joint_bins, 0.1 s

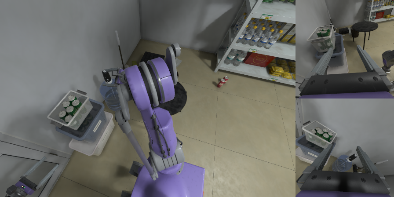R joints 54 12 143 71 52 76, 385 -481 934, 91 -5 -41, 13 -90 41, 80. L joints 8 61 138 71 99 75, 513 33 744, -8 -94 -32, -99 11 -5, 80. Torso joints 268. Camera -19 -65 1530, 17 -50 -85, -95 -31 0

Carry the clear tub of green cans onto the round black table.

127 126 126 129 127 128 255 128 124 124 128 128 127 255 122
